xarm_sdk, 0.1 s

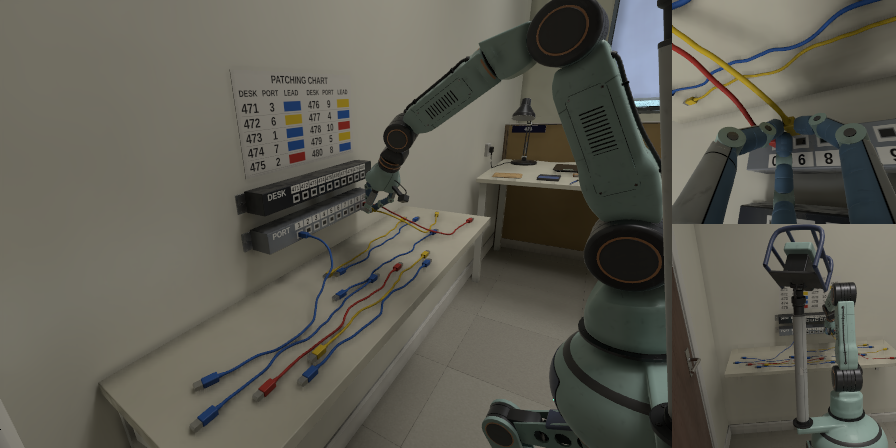R 533 -92 129, 48 -23 -85, 73 64 24, 9, tips 0 -8 146, 16 10 144, -8 5 146. Base. Camera 42 728 413, 57 -75 -33, -80 -59 -6
arm.set_servo_cartesian([533.2, -92.2, 128.7, 163.9, 28.4, 123.2])
arm.set_gripper_position(52)
arm.move_thumb(0.0, -8.4, 146.3)
arm.move_index(15.9, 10.5, 144.3)
arm.move_middle(-8.1, 4.8, 145.9)
base.move(0.0, 0.0, 0.0)

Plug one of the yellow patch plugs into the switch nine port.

arm.set_servo_cartesian([534.3, -93.6, 132.3, 164.1, 28.8, 121.3])
arm.set_gripper_position(0)
arm.move_thumb(0.0, 1.5, 140.8)
arm.move_index(0.7, -0.8, 135.0)
arm.move_middle(-2.4, 7.0, 143.7)
